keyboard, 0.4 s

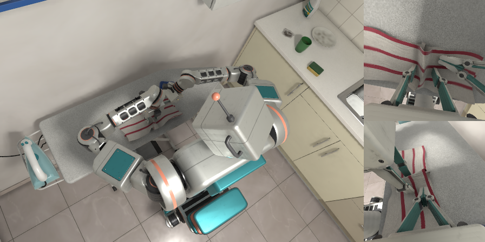R 55 1240 632, -59 72 -35, -52 -1 85, 0. L 38 1241 568, -1 100 1, 83 0 56, 48. Camera 2141, 15 90 41, 99 -17 0

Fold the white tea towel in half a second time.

L> d7 w4 x16
